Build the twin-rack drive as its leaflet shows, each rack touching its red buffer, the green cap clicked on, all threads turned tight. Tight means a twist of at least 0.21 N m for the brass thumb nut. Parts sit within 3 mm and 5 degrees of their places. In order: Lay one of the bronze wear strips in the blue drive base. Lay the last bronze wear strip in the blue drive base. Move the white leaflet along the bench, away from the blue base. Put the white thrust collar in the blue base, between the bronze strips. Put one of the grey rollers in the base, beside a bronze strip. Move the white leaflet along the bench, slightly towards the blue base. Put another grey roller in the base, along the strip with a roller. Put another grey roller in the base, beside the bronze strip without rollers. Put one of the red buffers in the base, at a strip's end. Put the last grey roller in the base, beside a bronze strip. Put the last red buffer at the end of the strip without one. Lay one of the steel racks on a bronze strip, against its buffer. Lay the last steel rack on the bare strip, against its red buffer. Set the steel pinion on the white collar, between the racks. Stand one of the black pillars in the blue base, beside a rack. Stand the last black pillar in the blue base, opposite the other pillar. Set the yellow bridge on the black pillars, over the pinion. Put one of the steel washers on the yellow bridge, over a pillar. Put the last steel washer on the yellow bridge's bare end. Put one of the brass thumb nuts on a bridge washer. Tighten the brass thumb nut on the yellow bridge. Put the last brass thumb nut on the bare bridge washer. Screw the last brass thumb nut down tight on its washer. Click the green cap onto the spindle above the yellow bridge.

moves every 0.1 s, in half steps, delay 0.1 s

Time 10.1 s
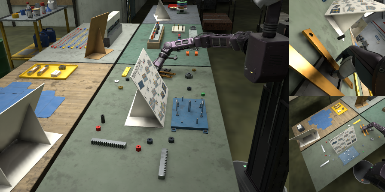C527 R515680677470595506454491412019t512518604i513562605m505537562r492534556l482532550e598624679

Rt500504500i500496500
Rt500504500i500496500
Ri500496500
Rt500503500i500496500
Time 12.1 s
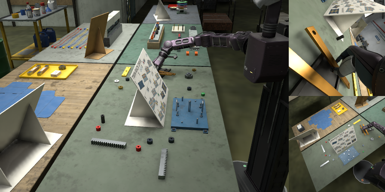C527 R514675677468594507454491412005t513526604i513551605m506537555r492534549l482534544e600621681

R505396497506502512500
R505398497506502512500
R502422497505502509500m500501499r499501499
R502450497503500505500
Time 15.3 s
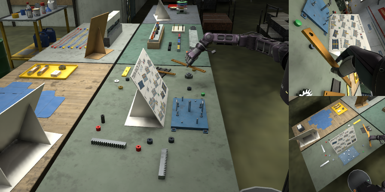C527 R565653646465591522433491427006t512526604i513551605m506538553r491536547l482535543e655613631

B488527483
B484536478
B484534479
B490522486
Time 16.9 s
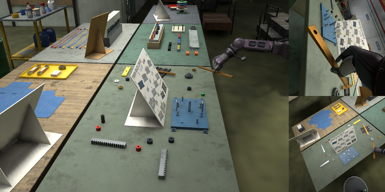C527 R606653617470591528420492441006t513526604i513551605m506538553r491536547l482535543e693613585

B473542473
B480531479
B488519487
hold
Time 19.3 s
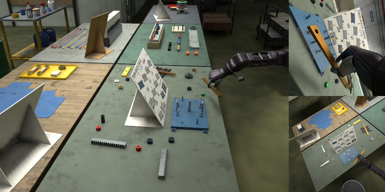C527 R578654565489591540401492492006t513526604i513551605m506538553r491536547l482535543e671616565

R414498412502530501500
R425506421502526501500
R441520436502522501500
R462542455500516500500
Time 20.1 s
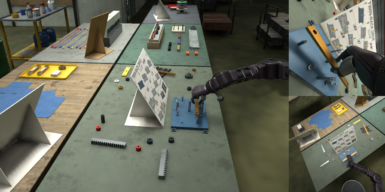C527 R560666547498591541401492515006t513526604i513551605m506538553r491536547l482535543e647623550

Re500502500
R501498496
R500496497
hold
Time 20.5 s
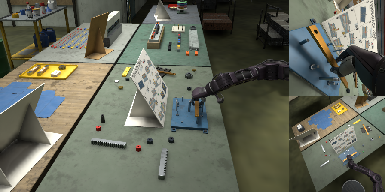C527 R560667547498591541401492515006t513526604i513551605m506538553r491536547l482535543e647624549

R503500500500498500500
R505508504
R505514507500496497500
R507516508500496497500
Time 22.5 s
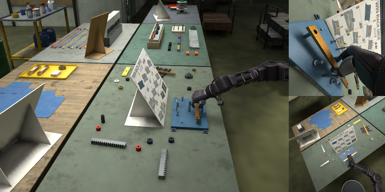C527 R561672549499591542401493511006t513526604i513551605m506538553r491536547l482535543e648626550

R502504497
hold
hold
Rt502531485
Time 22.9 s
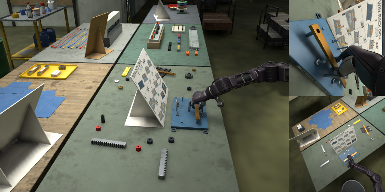C527 R561673549499590543401493511006t514526604i513551605m506538553r491536547l482535543e648626550

hold
hold
R500500497
R498504496502498501500
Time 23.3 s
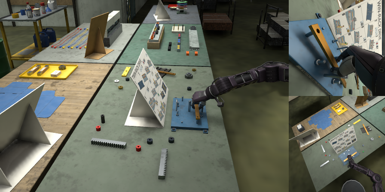C527 R561673549499590543401493512006t513526604i513551605m506538553r491536547l482535543e648627550

R499506494
R501506496
hold
hold
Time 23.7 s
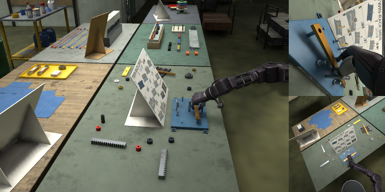C527 R561674549498590543401493511006t512526604i513551605m506538553r491536547l482535543e648627549

R502500497499502502500
R504498498500502503500
R504500498
R502500497
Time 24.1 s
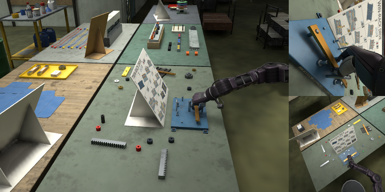C527 R561675549497590543401491512006t513526604i513551605m506538553r491536547l482535543e649628550

R502502497
hold
hold
hold
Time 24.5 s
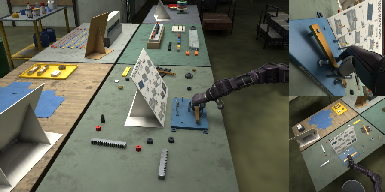C527 R561675549497590543401491512006t513526604i513551605m506538553r491536547l482535543e649628549

R501494498
R501492498501500498500
R501494498
R501502498
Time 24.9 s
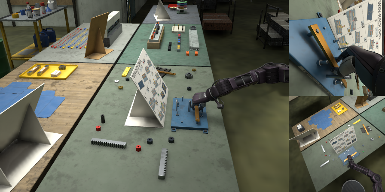C527 R561675549498590544401492512006t513526604i513551605m506538553r491536547l482535543e649628549

R501508498
R501512498
R501512498
R501510498
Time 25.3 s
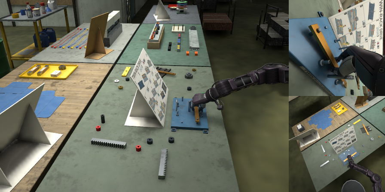C527 R561677549498590544401492512006t513526604i513551605m506538553r491536547l482535543e648629549

R501504498
R501504498
hold
hold
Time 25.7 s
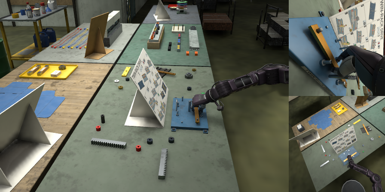C527 R561677549498590544401492512006t512526604i513551605m506538553r491536547l482535543e648629549

R500506500t502516495i503484494
Rt500499500i500499500
Rt500498500i499502500
Rt500496500i499503500
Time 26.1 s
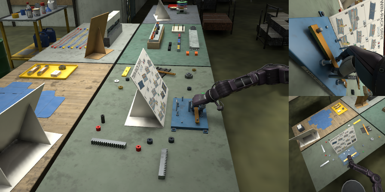C527 R561677549498590544401492512007t512526604i514553606m506538553r491536547l482535543e648629549

Rt501493500i500505499m500500502r500500501l500500501
Rt501493501i500505500m500499505r500497503l500500503
Rt502493501i500503500m500500505r500498505l500499502
Rt502493502m500500505r500499503l501498504
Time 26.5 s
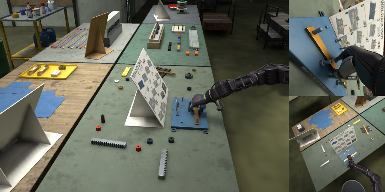C527 R561677549498590544401492512012t511523603i513559605m506537557r491534550l481535545e648629549

Rm500500504r500500502l500499503
Rt503492502m500499504r500500502
Rl500500501
Rt503491502m499500502r500500502l501500501
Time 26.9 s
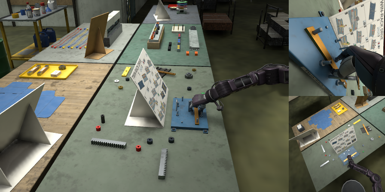C527 R561677549498590544401492512012t511523604i513559605m506536561r491534553l481534548e648629549

R503506500498500499500
Rt504491501r500500502l500500501
Rt504491501m500501501
R504506498t504491501
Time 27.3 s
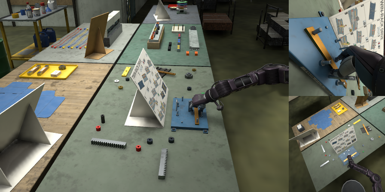C527 R561677549498590543401492512014t512521604i513559605m505536562r491534555l482533549e648629549

R504496498t504491501l501500501
R503478500t505491501
R503448500t504492501m500500501e501470511
R503418500t500490500i499503500e503456515
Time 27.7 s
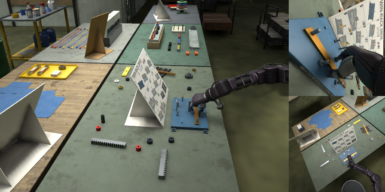C527 R561673549498590543401493511018t518517605i513559605m505536562r491534555l482533550e648627550

R511410509500496500500e513452523
R521416522499490502500t495493499
R540438547497482500500t494495500i500501500m500500499
R557456570494474501500
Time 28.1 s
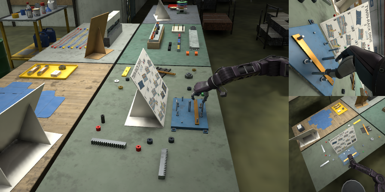C527 R564657553495590542400492506027t518510605i512562605m505537563r491534555l482533550e654619556

R571474584493466499500t494504500
R578480592491460498500t497507500
R583482598491458498500
R583482598490458500500t500504500
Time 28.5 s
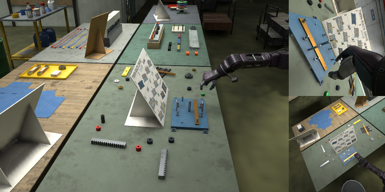C527 R579653571486593535402493480022t513515605i513562605m505537562r491534555l482533550e674616566

R583482598491460498500
R578482595491462498500
R568484582494466498500
R555486566494470498500
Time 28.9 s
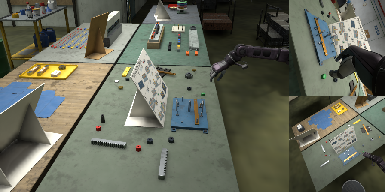C527 R594650590479595525410491457020t513516605i513562605m505537562r491534555l482533550e685615568

R537490544497478498500
R523494526498486499500
R513496510
R506498502500498500500
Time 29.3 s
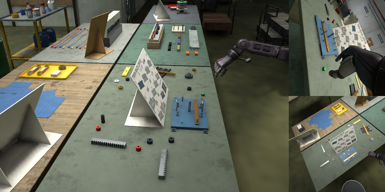C527 R599649597477595520415491447020t513516605i513562605m505537562r491534555l482533550e684615568

hold
hold
hold
hold
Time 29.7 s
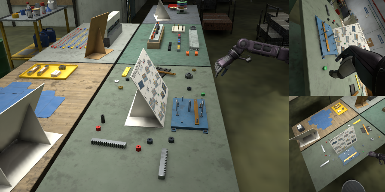C527 R600649597477595520416491447020t513516605i513562605m505537562r491534555l482533550e684615568

B501499501
B504492504
B510479511
B517467518
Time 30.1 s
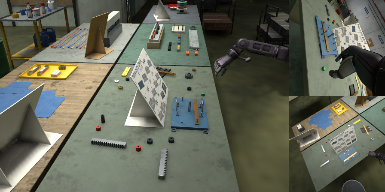C527 R597648598477595520416491446020t513516605i513562605m505537562r491534555l482533550e682615572

B520462521
B518465518
B512476513
B505489506
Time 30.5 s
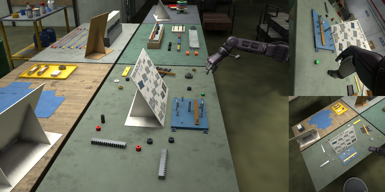C527 R588650611476595518419491442020t513516605i513562605m505537562r491534555l482533550e674615587

B504489505
B509478510
B515465516
B517460518
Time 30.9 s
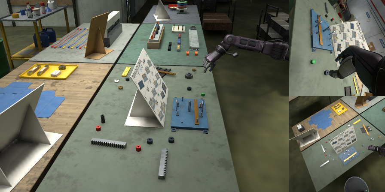C527 R584648615475595519421491439020t513516605i513562605m505537562r491534555l482533550e670615595

B515463516
B511474512
B505488506
B504489505
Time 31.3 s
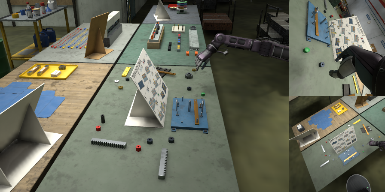C527 R577650625475595517423491437020t513516605i513562605m505537562r491534555l482533550e665615607

B507479510
B511467516
B513461519
B512464517
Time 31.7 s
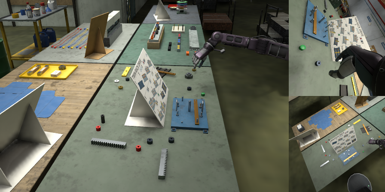C527 R572649632474595516426491434020t513516605i513562605m505537562r491534555l482533550e659615618

B509475512
B504488506
B503489506
B506479510
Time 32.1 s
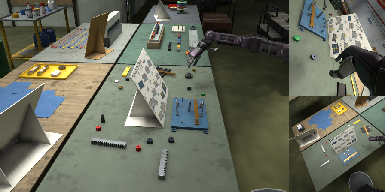C527 R567649636474595516428491432020t513516605i513562605m505537562r491534555l482533550e656615626

B510466516
B512460519
B511462518
B507473513
